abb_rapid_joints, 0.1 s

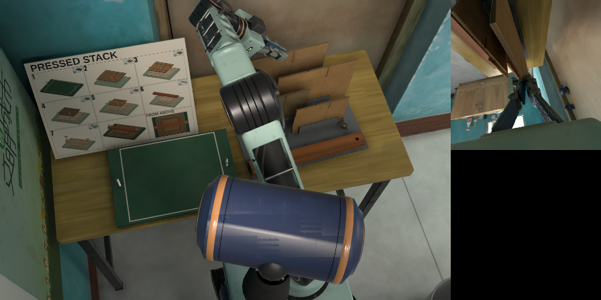R joints -26 33 -22 88 -34 68 -72, 574 -88 1011, 5 -68 -74, 100 7 0, 4. Torso joints 291. Camera -247 237 2163, 44 -10 -89, -21 -98 0
MoveAbsJ [-26.2,32.9,-21.9,87.5,-33.6,68.0,-72.2], vmax, fine, tool0;
g_MoveTo 4.0;
Set_torso [291.4];

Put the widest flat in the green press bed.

MoveAbsJ [-27.0,27.5,-22.2,86.0,-34.6,72.3,-74.4], vmax, fine, tool0;
g_MoveTo 0.3;
